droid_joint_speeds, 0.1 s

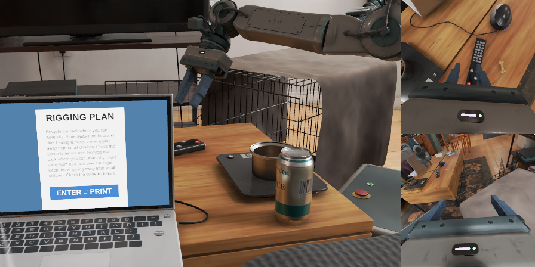R joints -26 45 104 -65 42 -81, 406 -334 219, 54 75 -38, 77 -62 -13, 110. L joints 2 12 92 -23 -86 -103, 490 437 126, 14 57 -81, 97 -23 0, 38. Torso joints 629. Camera -125 1355 407, 51 -80 -31, -84 -54 1

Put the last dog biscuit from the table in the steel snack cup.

[0.00, 0.00, 0.00, 0.00, 0.00, 0.00, 0.00, 0.64, -0.21, -1.00, -0.33, 0.26, 0.29, 0.66, 0.000]
